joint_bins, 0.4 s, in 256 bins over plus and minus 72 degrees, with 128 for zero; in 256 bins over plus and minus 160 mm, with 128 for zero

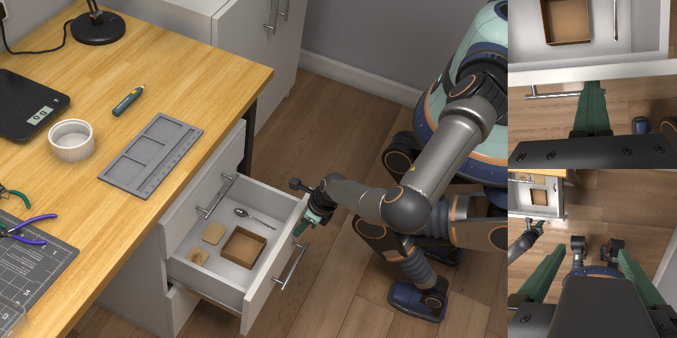R joints 144 -16 -123 36 -23 108 -132, 406 58 691, 0 0 -100, 0 -100 0, 80. L joints 33 77 -82 112 -142 43 59, 323 370 122, 28 1 -96, 1 -100 0, 0. Torso joints 89. Camera 109 1222 1309, 26 -62 -74, -89 -45 7

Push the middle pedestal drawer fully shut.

128 128 128 129 128 127 128 255 126 114 138 109 105 116 139 0 128
